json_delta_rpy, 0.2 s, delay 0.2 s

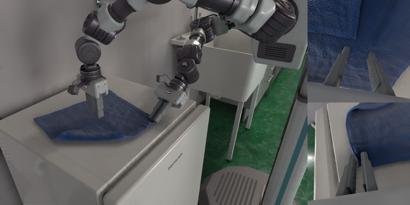R 356 419 859, 20 80 -57, 97 -24 0, 12. L 532 502 879, 0 0 -100, 97 -25 0, 40. Camera -1 1021 1335, 44 -75 -50, -86 -50 0

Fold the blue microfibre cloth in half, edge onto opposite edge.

{"right": {"position": {"x": 1.0, "y": 0.3, "z": 2.6}, "grip": 0.04}, "left": {"position": {"x": 0.1, "y": 0.0, "z": 0.0}}}
